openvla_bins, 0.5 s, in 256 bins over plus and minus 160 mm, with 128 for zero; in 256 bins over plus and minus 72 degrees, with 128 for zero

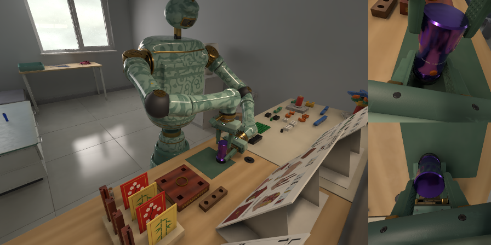R 177 93 786, -1 89 45, -77 -29 56, 44. L 177 155 817, -74 57 -35, -61 -35 71, 44. Base. Camera 533, 1 -89 -45

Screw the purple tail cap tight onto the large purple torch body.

128 128 128 128 173 151 79 128 128 128 128 128 128 79 128 128 128
